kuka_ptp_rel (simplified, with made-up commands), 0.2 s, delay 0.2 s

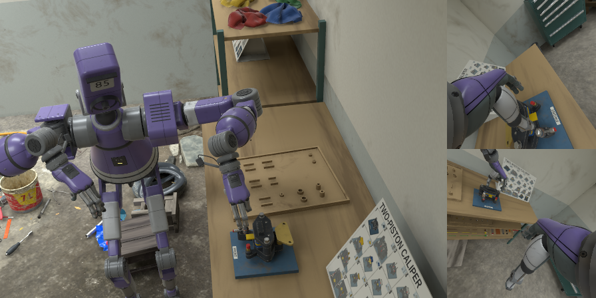R joints 130 42 -65 111 -88 81 -156, 481 -54 1089, 0 1 -100, 67 74 1, 96, tips 15 -12 123, 21 106 124, 4 106 125, -13 107 122. L joints -12 105 52 109 75 -67 39, 529 383 996, -1 12 -99, -100 -9 0, 75, tips 15 -2 125, 24 -92 126, 6 -92 126, -10 -40 66. Torso joints 343. Base. Camera 1687 238 2014, -83 8 -55, 15 99 -7

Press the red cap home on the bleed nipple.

L: PTP_REL {A1 0.45, A2 0.07, A3 0.16, A4 0.41, A5 0.14, A6 -0.90, A7 0.93}
L: GRIP(96.0)
L: SET_index({index_x 0.1, index_y -1.1, index_z -1.1})
